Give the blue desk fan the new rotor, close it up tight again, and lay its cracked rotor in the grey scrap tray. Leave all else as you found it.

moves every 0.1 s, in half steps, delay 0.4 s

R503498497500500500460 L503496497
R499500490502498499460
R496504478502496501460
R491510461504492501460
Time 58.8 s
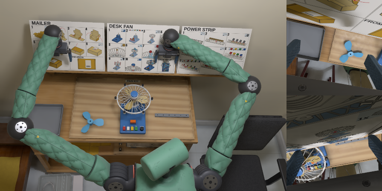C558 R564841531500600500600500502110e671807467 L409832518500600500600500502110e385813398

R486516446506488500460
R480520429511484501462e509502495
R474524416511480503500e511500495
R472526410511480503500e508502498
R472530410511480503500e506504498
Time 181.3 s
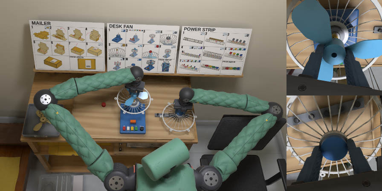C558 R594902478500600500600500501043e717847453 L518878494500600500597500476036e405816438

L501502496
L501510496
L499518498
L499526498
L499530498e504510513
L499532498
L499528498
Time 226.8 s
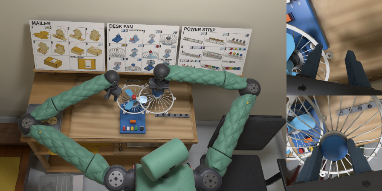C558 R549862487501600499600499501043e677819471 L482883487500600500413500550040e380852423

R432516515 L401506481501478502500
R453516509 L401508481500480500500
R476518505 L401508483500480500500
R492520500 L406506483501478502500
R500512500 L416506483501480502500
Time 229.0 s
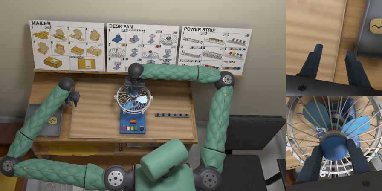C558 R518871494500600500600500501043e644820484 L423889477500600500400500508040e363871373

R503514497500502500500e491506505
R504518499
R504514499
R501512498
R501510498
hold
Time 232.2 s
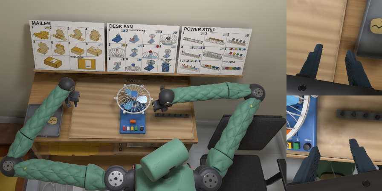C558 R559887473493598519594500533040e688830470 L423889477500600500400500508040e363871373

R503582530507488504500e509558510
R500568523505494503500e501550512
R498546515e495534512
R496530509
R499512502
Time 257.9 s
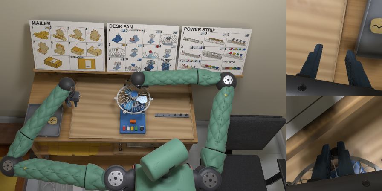C558 R533886521519587545592500461012e647823484 L423889477500600500400500508040e363871373

hold
hold
R502504499
R501498498
R501496498
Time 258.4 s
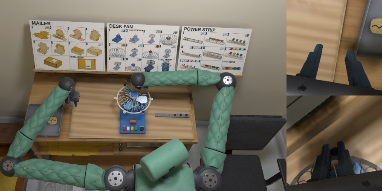C558 R533888521519587545592500461012e647824485 L423889477500600500400500508040e363871373

hold
hold
R501496498501500502510
R501496498501500502509
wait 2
R501494498
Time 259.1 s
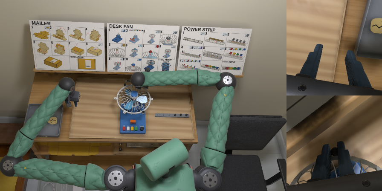C558 R533888521519587545592500461012e647824485 L423889477500600500400500508040e363871373

R500484492
R498472484
R502464479
R511464474
R531470470498502501500
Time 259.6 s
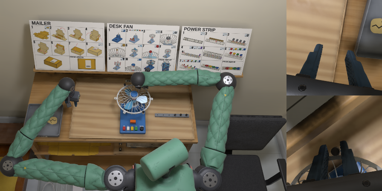C558 R532888521518587545592500461021e648824485 L423889477500600500400500508040e363871373

R550480465496504501500e540494486
R571486459494504502500e561498480
R586490452492504502500e576506476
R591504449493504504500e585518476
R586524450493504504500e579528479
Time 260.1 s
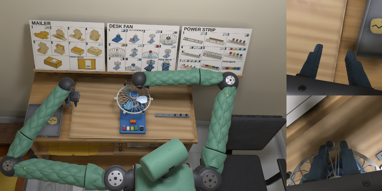C558 R533881516518587545592500461021e651820482 L423889477500600500400500508040e363871373

R582548452492504502500e572536483
R573564458492504502500e563544486
R569574459492504502500
R568574460492506502500
R569576459493506504500
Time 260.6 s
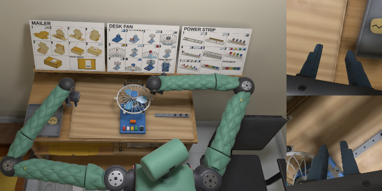C558 R556881503517591539591501458021e673822475 L423889477500600500400500508040e363871373

R569578459493504504500
R566576462493504504500e558552477
R561574466494504502500
R548568478496502501500
R533564491496502501500
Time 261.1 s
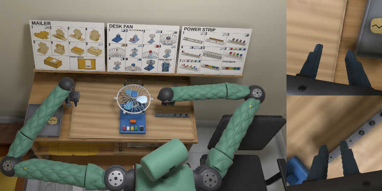C558 R575900493516593532589500454021e691834470 L423889477500600500400500508040e363871373

R521548500
R511530503
R506514500
hold
hold
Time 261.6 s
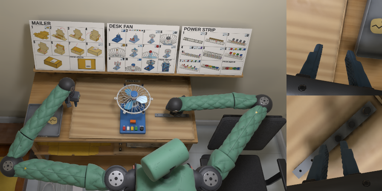C558 R589920487515595527587500452021e704847464 L423889477500600500400500508040e363871372

hold
R502498499504500499500
R502502499508500498500
R501504498511500495500e481490512
R502506499514500492500
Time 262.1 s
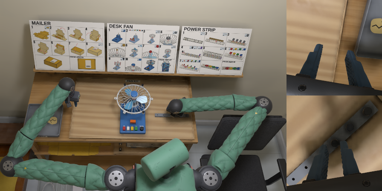C558 R590925487515595527587500451021e706850464 L423889477500600500400500508040e363871372

R502508501512500492500
R502512501507500496500
R505516503504500499500
R507514504
R505508503
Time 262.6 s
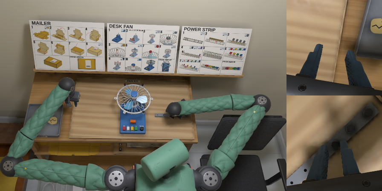C558 R590926488520591535587500451021e703849466 L423889477500600500400500508040e363872373

hold
hold
R501498498500500500479
hold
hold
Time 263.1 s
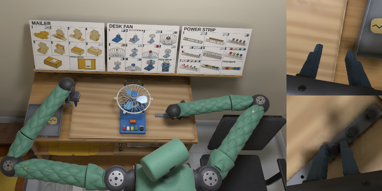C558 R591930489521590537587500451021e702850467 L423889477500600500400500508040e363872373

hold
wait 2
R502482499
R501468498
R496460493
R487458489
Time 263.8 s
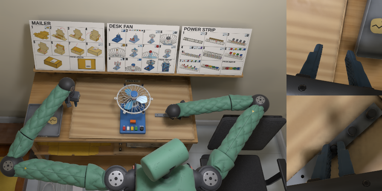C558 R591930489521590537587500451012e702850467 L423889477500600500400500508040e363872373

R469450480498500501500
R454444470
R443436460496500501500e442454529
R435428456e434446529
R430422451497500503500e429444527
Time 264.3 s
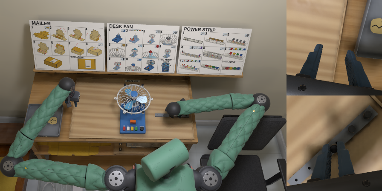C558 R589921487521590537587500451012e701847467 L423889477500600500400500508040e363872373

R432424453497500503500e429448522
R432420453497500503500e426446519
R431424455496500501500e424450520
R425426457496500501500e418448517
R420432461497500503500e413454517
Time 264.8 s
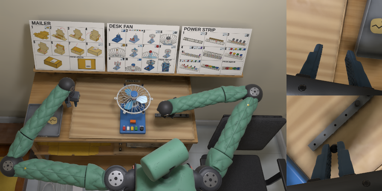C558 R572903476519592535587500451012e686833473 L423889477500600500400500508040e363871373

R412440469497500503500e406460519
R405450480497500503500e400470520
R399462489497500503500e394480522
R394476499497500503500e390490521
R390486507497500503500e388498522
